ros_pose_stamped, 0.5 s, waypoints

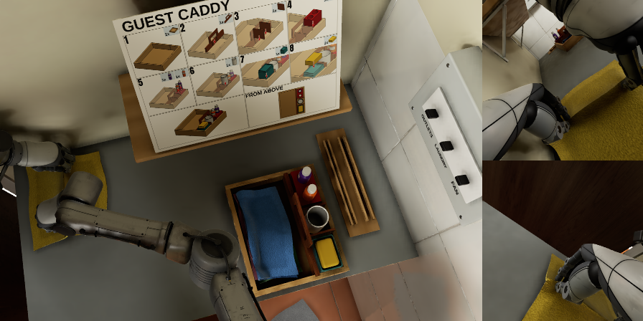R 608 248 895, 0 4 -100, -5 100 4, 0, tips 18 46 132, 25 61 135, 7 60 135, -11 56 132. L 774 255 894, 7 -2 -100, -8 100 -3, 0, tips 18 -47 132, 26 -62 135, 7 -64 135, -11 -58 132. Base. Camera 302 -181 2083, 33 -6 -94, -14 -99 1
right_pose: {position: {x: 0.6085, y: 0.2481, z: 0.8953}, orientation: {x: -0.025, y: 1.000, z: 0.019, w: 0.001}}
right_gripper: {position: 0.0000}
right_thumb: {thumb_x: 0.0179, thumb_y: 0.0459, thumb_z: 0.1323}
right_index: {index_x: 0.0248, index_y: 0.0609, index_z: 0.1355}
right_middle: {middle_x: 0.0070, middle_y: 0.0597, middle_z: 0.1347}
right_ring: {ring_x: -0.0111, ring_y: 0.0561, ring_z: 0.1317}
left_pose: {position: {x: 0.7737, y: 0.2554, z: 0.8944}, orientation: {x: -0.041, y: 0.998, z: -0.014, w: 0.036}}
left_gripper: {position: 0.0002}
left_thumb: {thumb_x: 0.0182, thumb_y: -0.0468, thumb_z: 0.1315}
left_index: {index_x: 0.0256, index_y: -0.0623, index_z: 0.1347}
left_middle: {middle_x: 0.0067, middle_y: -0.0641, middle_z: 0.1353}
left_ring: {ring_x: -0.0111, ring_y: -0.0579, ring_z: 0.1315}
base: {forward: 0.0000, left: 0.0000, turn_left: 0.000}

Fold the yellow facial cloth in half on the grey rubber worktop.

right_pose: {position: {x: 0.6072, y: 0.2425, z: 0.9471}, orientation: {x: -0.025, y: 1.000, z: 0.019, w: 0.001}}
right_thumb: {thumb_x: 0.0200, thumb_y: 0.0690, thumb_z: 0.1213}
right_index: {index_x: 0.0217, index_y: 0.0434, index_z: 0.1285}
right_middle: {middle_x: 0.0064, middle_y: 0.0528, middle_z: 0.1314}
right_ring: {ring_x: -0.0111, ring_y: 0.0555, ring_z: 0.1317}
left_pose: {position: {x: 0.7725, y: 0.2498, z: 0.9471}, orientation: {x: -0.041, y: 0.998, z: -0.014, w: 0.036}}
left_gripper: {position: 0.0000}
left_thumb: {thumb_x: 0.0201, thumb_y: -0.0674, thumb_z: 0.1217}
left_index: {index_x: 0.0226, index_y: -0.0463, index_z: 0.1286}
left_middle: {middle_x: 0.0064, middle_y: -0.0540, middle_z: 0.1312}
left_ring: {ring_x: -0.0111, ring_y: -0.0574, ring_z: 0.1315}
base: {forward: 0.0000, left: 0.0001, turn_left: 0.000}
